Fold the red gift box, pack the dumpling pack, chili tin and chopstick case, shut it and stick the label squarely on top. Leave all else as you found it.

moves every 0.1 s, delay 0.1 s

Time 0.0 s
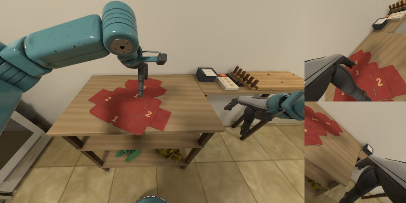C544 R583580311500600500508500600096t515488623i521606624m504606625e626574247 L493558336500600500492500400096t515512623i521394624m504394625e419526303

hold
R500497500 L500497500
R500491500e501489498 L500491499e503503500
R500484499e502480495 L500484499e505502500
R500478499501500500500e501475495 L500478498501500500500e506497498
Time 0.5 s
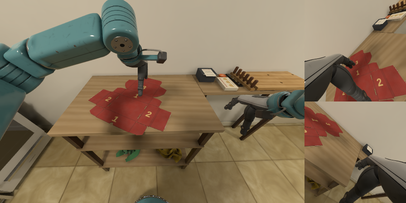C544 R583580311500600500508500600096t515488623i521606624m504606625e626575248 L493558337500600500492500400096t515512623i521394624m504394625e420529304

R500474499e500474499 L500474499e507492497
R500475500e500475499 L500476501e506489497
R500480500e499478498 L500480500e504489496
R500481500e499479497 L500481500e504489496
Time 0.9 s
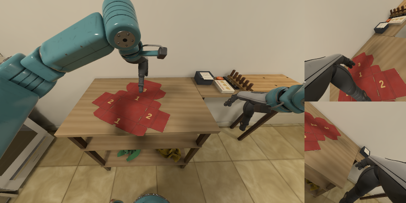C544 R583578315500600501508499600096t515488623i521606624m504606625e627572251 L493556340500600501492501400096t515512623i521394624m504394625e423535306

R500481500e499479497 L500480500e504488496
R500481500e499479497 L500481500e504488496
R500481500e499479498 L500482500e504489496
R500481501e499480498 L500482501e505489497
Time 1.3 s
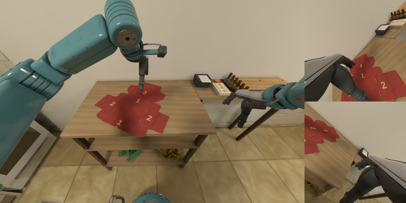C544 R583578318500600500508500600096t515488623i521606624m504606625e627572252 L493556343500600501492501400096t515512623i521394624m504394625e425538308

R500482501e498480498 L500482501e505490497
R500484500e498480497 L500483501e506492497
R500488500499500500500e499482495 L500488500499500500500e506495496
Re499488496 L500495500e506502498
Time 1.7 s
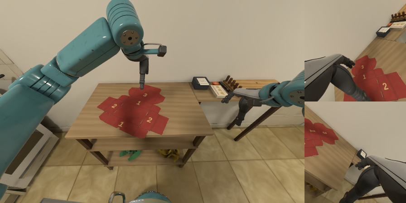C544 R584579320500600500508500600096t515488623i521606624m504606625e626572254 L493557346500600501492501400096t515512623i521394624m504394625e427542309

Le503506499
L500501501
hold
R500498500
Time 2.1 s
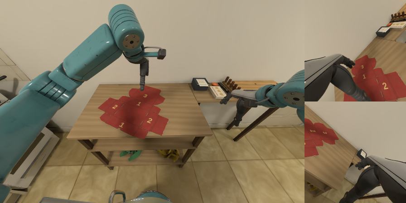C544 R584581321500600500507500600096t515488623i521606624m504606625e626571253 L493559347500600500492500400096t515512623i521394624m504394625e428546309

hold
B503504499
B509513498
B516523497
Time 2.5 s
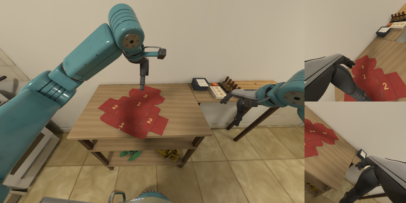C544 R583581321500600500507500600096t515488623i521606624m504606625e626571254 L493559347500600500492500400096t515512623i521394624m504394625e428546309

B522533496
B528541495
B532546494
B534549493
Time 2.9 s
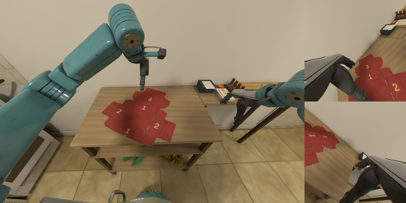C544 R584581321500600500507500600096t515488623i521606624m504606625e628571252 L493559347500600500492500400096t515512623i521394624m504394625e431546307

B535550493
B534549493
B532546494
B528541494
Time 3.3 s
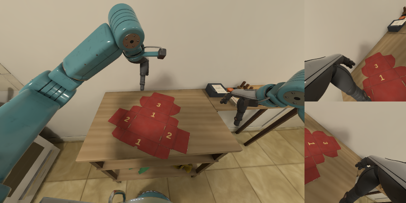C544 R584581321500600500508500600096t515488623i521606624m504606625e629571252 L493559347500600500492500400096t515512623i521394624m504394625e431546307

B523534495
B517525497
B511515498
hold
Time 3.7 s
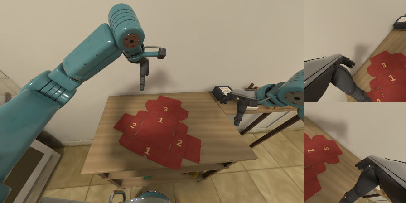C544 R584581321500600500508500600096t515488623i521606624m504606625e627571253 L494559347500600500492500400096t515512623i521394624m504394625e430546308

hold
hold
hold
hold
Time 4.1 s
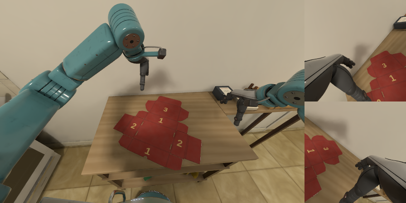C544 R583581321500600500508500600096t515488623i521606624m504606625e626571254 L493559347500600500492500400096t515512623i521394624m504394625e428546309

hold
hold
hold
hold
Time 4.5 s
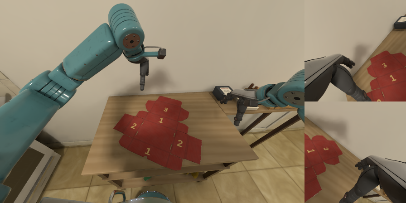C544 R584581321500600500508500600096t515488623i521606624m504606625e626571254 L493559347500600500492500400096t515512623i521394624m504394625e429546309

hold
Li499500500m500509500
Li497500500m500530494
Li495500500m501553474
Li495500500m502552453
Lm502532456
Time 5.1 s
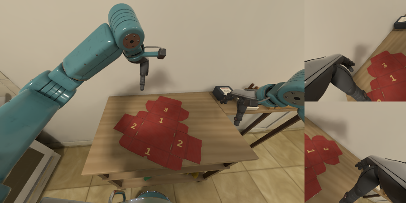C544 R584581321500600500508500600096t515488623i521606624m504606625e626571254 L493559347500600500492500400087t515512623i518394624m505424619e429546309

Lm501511474
Lm501502491
hold
hold
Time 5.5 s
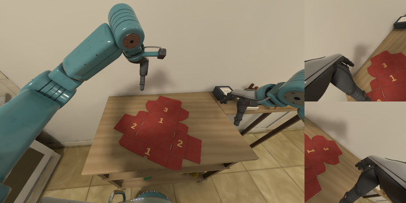C544 R584581321500600500508500600096t515488623i521606624m504606625e626571254 L493559347500600500492500400072t515512623i515395624m506456575e429546309

Ri499500500m500493500 Lm500500499
Ri497500500m500467494
Ri495500500m501444473
Ri495500500m502448456
Rm502470459
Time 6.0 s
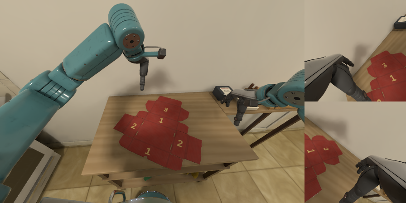C544 R584581321500600500508500600087t515488623i518605624m504574619e626571254 L493559347500600500492500400072t515512623i515395624m506456574e429546309

hold
Rm500497492
Rm500499495
Rm500500496
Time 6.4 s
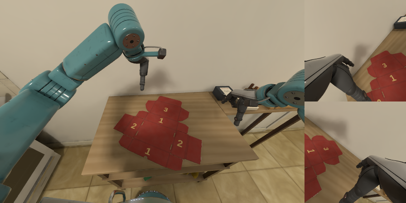C544 R584581321500600500508500600072t515488623i515605624m506544578e626571254 L493559347500600500492500400072t515512623i515395624m506456574e429546309

hold
hold
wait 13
R499502500500499500500i500498501 L499503500500501500500i500502501
R492511499501496500500t500506502i500489502 L496515500501508500500t500494502i500512502e482504496
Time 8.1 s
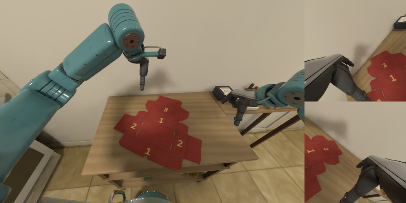C544 R584581321500600500508500600072t515488623i515605624m506544575e626571254 L493559347500600500492500400072t515512623i515395624m506456574e429546309

R485520498501492500500t500511501i500483499 L491530500501515499500t500489501i500517499e469512491
R481524498501490501500t500511501 L488536499501518498500t500489501e466521487
R481525498502490501500t500511500i500490491 L489537499501519498500t500489500i500510491e469526485
R481526497502490500500t500509496i500490484 L490537499501520499500t500491496i501510484e474529484
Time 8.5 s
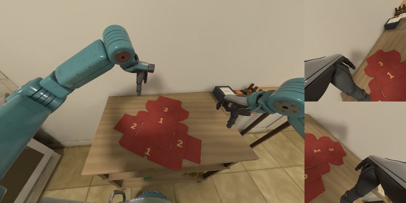C544 R578588321500600501498499600054t515497625i515589624m506544575e626575251 L490570346501600501474501403054t515503625i515411624m506456574e418551306

R481526497501490500500t500511490i501489486 L490537500501519499500t500489490i501511486
R481525498501490501500t500513483i500497493 L489537500501519499500t500487483i500503492
R481525498502490501500i500497497 L488537500501519499500i500503497
R482525498502490500500t500506495 L489537499501519498500t500494495
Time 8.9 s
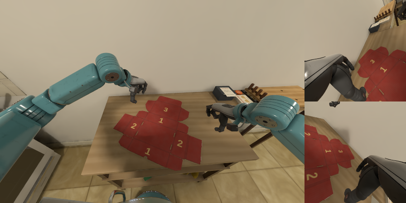C544 R570599319499600503483497598034t516511616i516577609m506544575e624580247 L486585346503600502448503415034t516489616i516423609m506456574e408562298

R482525498501490500500t500508502i502489495m500500498 L489537500501519498500t500492502i502511496m500500498
R481526498501490501500t500502498i500499500m501500500 L489537500501519499500t500498498i500501500m499500500
R481526498502490501500t500505497i501495499m500500499 L489537500501519499500t500495497i501505499m500500499
R482525497502490501500t501512493i501491497m500500497 L490537500501519499500t501489493i501509497m500500497
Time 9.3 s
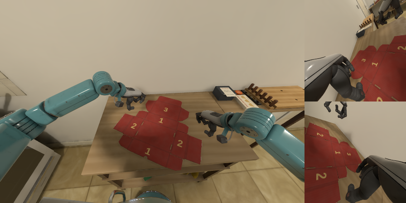C544 R562610319498600505468495595022t516520611i517571606m506544573e621585245 L481601346506600502426506433022t516480611i517429606m506456573e400568291

R482525497501490501500t501498498i500503500m500500501 L490537500502519499500t500502498i499497500m500500501
R482525498501490500500 L489537500502519499500i499494502
R481526498502490500500t500492501 L489537499501519499500
R479530497502489501500i499503501 L489539499501519499500
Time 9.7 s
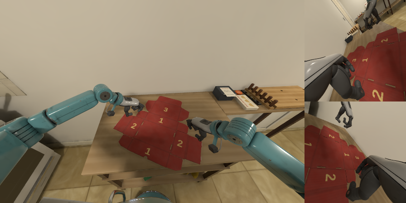C544 R554621318496600506454493589021t517522606i517572606m506544574e618589243 L477618346508600502410508457021t516479606i517428607m506457573e399573287

R479535497502489501500 L490541500502519499500i500499500
R483542498501491501500 L492546500502515499500
R489546499501494500500 L495549500501511500500
R495537499501497500500 L497540500
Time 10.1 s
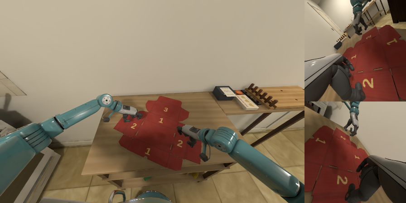C544 R545636317494600508441490580026t516518607i516575607m506544575e613595242 L473636346511599502402511481026t516482606i516425608m506456574e403580286

R498524499 L499525500e509507500
R500511500 L500512500e503501501
Lt501500501
hold
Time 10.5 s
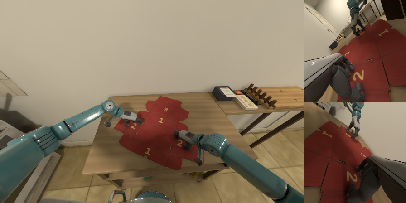C544 R544646317494599509439489578025t515520606i516575607m506544575e610597242 L472646347510599502402510486025t516481606i516425608m506457574e407583288

L500510500499501499500
Rt502498501 Lt500501501
L501510499
Lt499502501
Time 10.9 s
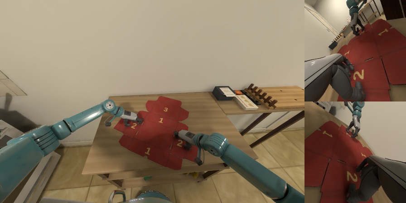C544 R544646317495599509439490579025t516519606i516575607m506544575e610597242 L472646347509600502401510486025t517481606i516425608m506456574e407583288

R500506499t502498501 L500507497
R499503499500499501500 L499504495499500499500t499502502
R502502505500494501500t502497501 L498503490499495499500t500503502
R506502513500489501500 L496503485500489499500
R510503519500487500500 L496503482500486499500
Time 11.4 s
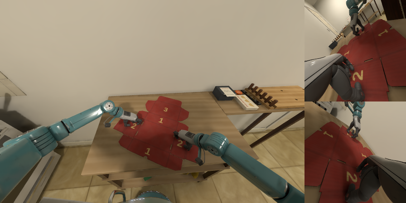C544 R544645317494600508436490576027t517518607i516575607m506544575e611596242 L471645344509600502402509483025t514481606i516425608m506456574e405582285

R510503521500486500500 L498504481499486499500
R509503522500486501500t498500501 L500504480499486499500t503503501
R508503522500486501500t497500500 L500504480500486499500
R507503522501486500500t496501500 L501504480500486499500
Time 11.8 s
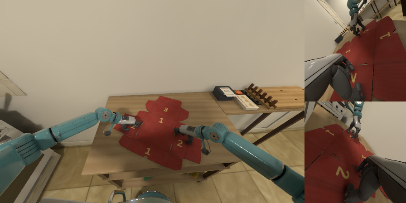C544 R547645325492600506422490562028t520517607i516575607m506544575e613591252 L471645338509600504407510464026t514481607i516425608m506456574e397582278

R505501521501487500500t495501500 L502501482499487499500t504502501
R505491519500493501500 L501489495
R505481518500499501500 L499477511500499499500t504502501
R507480521500503501500t500501500 L496479529501502499500t500499500
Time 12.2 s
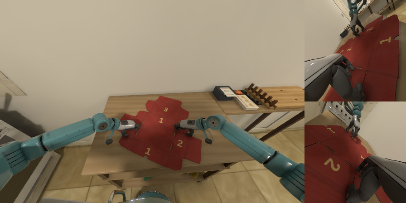C544 R549644333492600505413490549026t515518607i516575607m506544575e610588260 L471644332509600505415510449027t517483607i516425608m506457574e392582273

R509487526500504500500t501500500 L494491540500504500500t498498499
R509496531500504500500 L495498545500505500500
R509503533500504500500t501500500 L495501545500505500500
R508508533500503500500 L497508543
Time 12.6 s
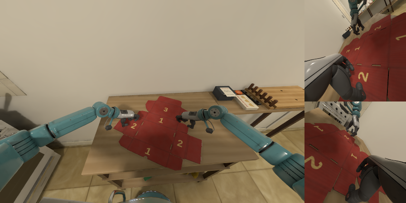C544 R552638344491599505416490553026t515518607i516575607m506544575e607586267 L469638347509599505412510453026t517482607i516425608m506457574e398580281

R505511531500502500500 L499513539501502500500
R502508519 L500511524
R501503506501501500500 L500505509
hold
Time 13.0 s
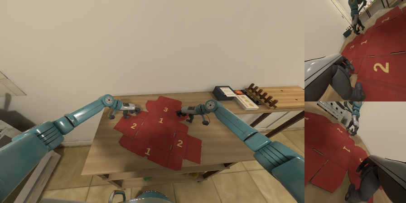C544 R554642356491599505417490555026t516518607i516575607m506544575e599585275 L468642362510599504410511457026t516482607i516425608m506456574e410581290

hold
hold
hold
hold
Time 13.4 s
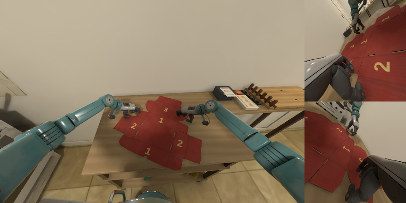C544 R555642356491599506418489556026t516518607i516575607m506544575e599585275 L468642363510599505410511457026t516482607i516425608m506456574e411581290

R501501500
L500501500
hold
hold
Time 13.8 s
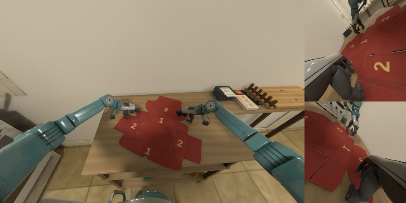C544 R555642356491599506418489556026t516518607i516575607m506544575e599585275 L468642363510599505411511457026t516482607i516425608m506456574e411581290

hold
B499503496
B497512483
B494524466
B491534451
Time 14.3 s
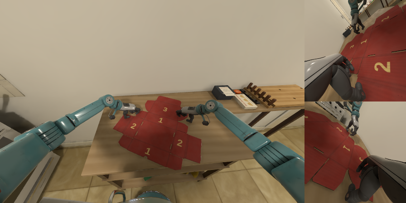C544 R555642356491599506418489556026t516518607i516575607m506544575e598585275 L468643363509599505410511457026t516482607i516425608m506456574e410581290

B490541441
B490544438
B490542441
B491535450
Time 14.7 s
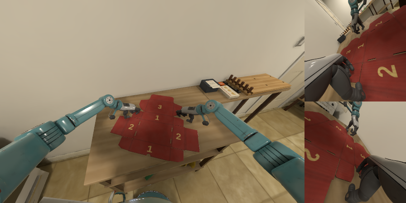C544 R555642356491599506418489556026t516518607i516575607m506544575e599585275 L468642363510599505410511457026t516482607i516425608m506456574e411581290

L500500500 B494525464
B497512482
R501501501
hold
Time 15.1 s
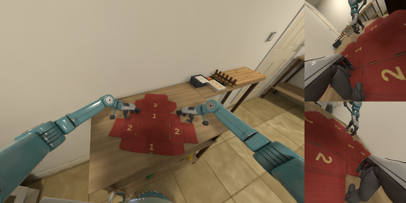C544 R555642356491599506418489556026t516518607i516575607m506544575e600585275 L468643363510599505410511457026t516482607i516425608m506456574e411581290

hold
hold
hold
hold
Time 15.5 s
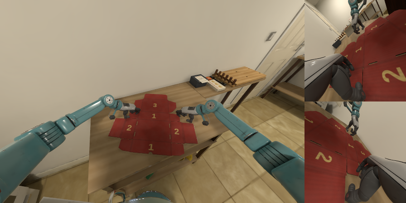C544 R555642356491599506418489556026t516518607i516575607m506544575e599585275 L468643363510599505411511457026t516482607i516425608m506456574e411581290

R498501502 L499500502
R487503512 L489503513
R477506522 L481506523
R482510518 L486510518
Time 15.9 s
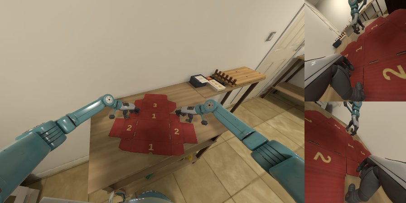C544 R553643359491599506418489556026t516518607i516575607m506544575e596585277 L466643365509599505411511457026t516482607i516425608m506456574e412581291

R493512507 L496511506
R500507500 L500506500
hold
hold
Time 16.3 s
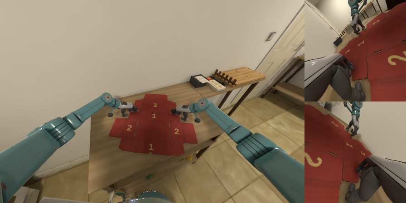C544 R548646363491599506418489556025t516519606i516575607m506544575e588585282 L462646370510599505410511457026t515481606i516425608m506456574e418581294

R499502499 L504502500
R497501499 L507501500499501500500
R494501500 L509501499
R492499501t501499500 L509499499500500500500
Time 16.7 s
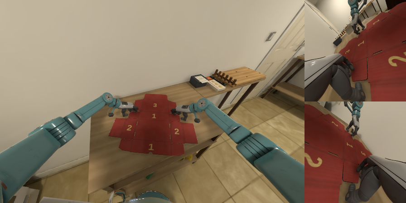C544 R548646363492599506418490556026t516519606i516575607m506544575e588585282 L464646370509599504410510457026t516482606i516425608m506456574e419581295

R494494500 L505495499t501500500
R495488499t502500500 L505489499
R493482500 L507482499
R490478500 L510477499
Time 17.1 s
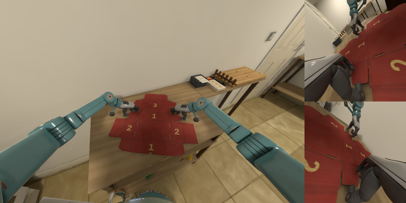C544 R546644363492599506418490556028t515517607i516575607m506544575e589584282 L465644369509600504410510457027t515483607i516425608m506456574e418580294

R486477501t503502499 L514477499t503498499
R482480501500501501500t503503499 L518480498
R479483501500503501500 L521483498500498499500t503498499
R477487502499504500500 L522487499500496499500t503498499
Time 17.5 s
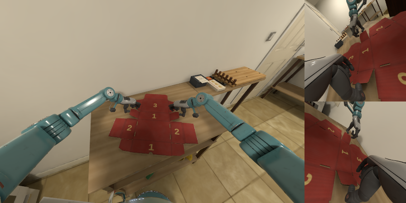C544 R542634364492599506418489556028t516517607i516575607m506544575e590582283 L469634369509599505410510457027t515483607i516425608m506456574e415577295

R477491502499505500500t502503499 L523491499500494500500
R478495503500507501500 L522495499500493500500e502496503
R479499503500510500500 L522498500500490500500t502500500
R479501503500513500500 L521501500500487500500
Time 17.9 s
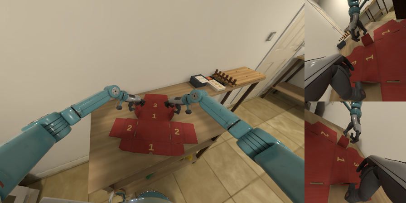C544 R533629365492599506423490562025t517520606i516575607m506544575e588581285 L478629369509599505414510450025t517481606i516425608m506456574e416576296

R480506504501516501500t500500501 L520506501501484499500
R483510504502518502500t500499501 L518511501501482498500t500501501
R485516504502518502500t499498501 L516517501502482498500
R487520504502517501500 L515519501502483498500t498501501
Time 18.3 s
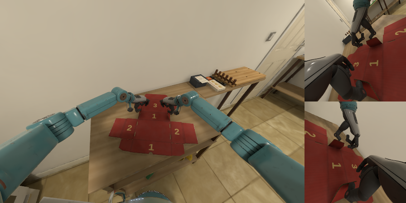C544 R525631367493599509438488578023t518521606i516575607m506544575e583584284 L486631370508599507427511433025t519480606i516425608m506456574e418577297

R488520502503515501500t499498501 L513519500502486498500t498501501
R491521501503512501500t499499501e487512494 L509520500503488498500
R496521501503509501500 L504521501503491498500
R500520501502506501500t499499500 L501520501502494499500t499501500
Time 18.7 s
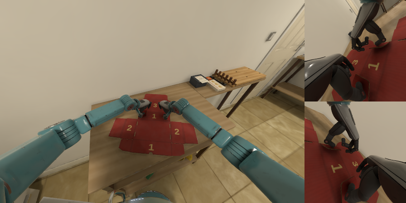C544 R520639368493599514457485589026t517518607i516575607m506544575e576590282 L492639370508599512444515419026t517482607i516425608m506456574e423584294

R501512500 L499512500
R501502500 L499502499501500500500
R503488500499494499500 L497488500499506501500
R506471498498487498500 L493472500498513502500
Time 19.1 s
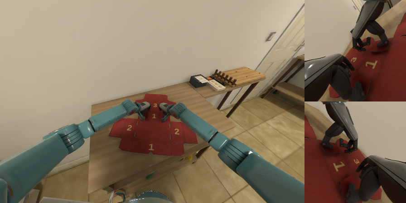C544 R520643368493599516462483591026t516519606i516575607m506544575e575592280 L492643370509599515448517416025t516481606i516425608m506456574e425587292

R514464497497483498500 L486464500497517502500
R522470495497482498500 L478470499497517502500
R530479490497483499500t500501500 L469479495498517502500t501499500
R534487482498484499500 L463487488498516501500
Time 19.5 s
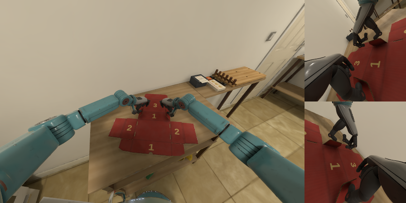C544 R525631366493599511443487581027t516518607i516575607m506544575e584584283 L486631370508599509431512429027t516482607i516425608m506456574e417577296

R532494470499486500500 L463494476499514500500
R527500459499488500500 L467500465499512500500e461494478
R519506453499490500500 L473505457499510500500
R512509451499493500500 L479509454499507500500
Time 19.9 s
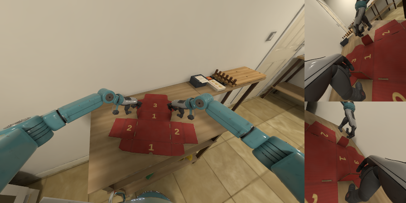C544 R539628354492599508427489568026t516519607i516575607m506544575e600583276 L471628360509599506417511445026t516482607i516425608m506456574e402574289

R508512449499495500500 L484512452500505500500
R505512449499496500500e526499467 L487512451500505500500
R504513450500496500500 L488512450499504500500
R504514451500496500500 L488515452499504500500
